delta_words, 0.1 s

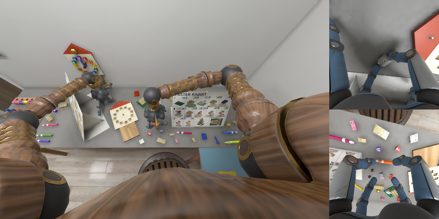R -57 698 309, 0 100 0, -83 0 55, 72, tips 0 -46 179, 46 0 179, 0 46 178, -46 0 179. L -530 832 557, -5 100 0, 100 5 -5, 44, tips 0 32 179, 145 0 159, 0 -32 179, -146 0 157. Base. Camera 855, 0 87 49, 100 0 0

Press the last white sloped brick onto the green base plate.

R right 0 open 1t500500500i500500500m499500500r500500500 L right 0 close 14t500491500i502500499m500509500r500500500
